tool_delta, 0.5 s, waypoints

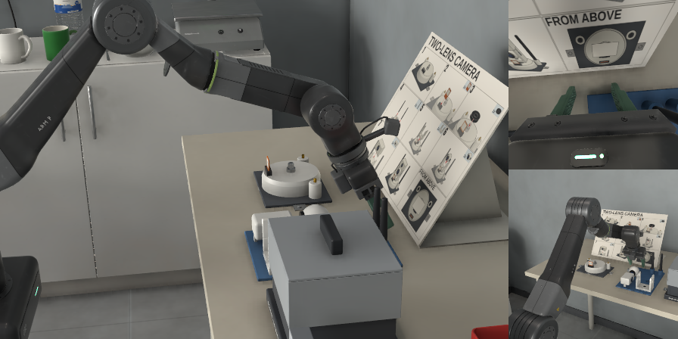R 206 674 1365, 44 90 6, 13 0 -99, 63. Camera 698, -1 39 92, 100 3 0

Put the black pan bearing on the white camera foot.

R525500448
